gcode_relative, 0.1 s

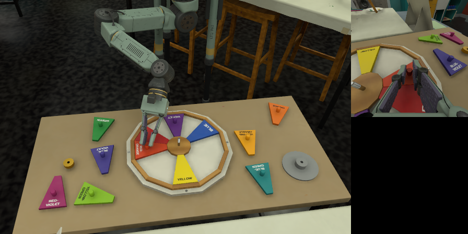R 884 -34 52, 83 -8 -55, -9 -100 1, 15. Base. Camera 1513 145 830, -69 -9 -72, -14 99 0

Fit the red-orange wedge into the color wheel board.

G91 G1 X0.1 Y-0.1 Z-0.3 A0.0 B0.0 C0.0 S7.8
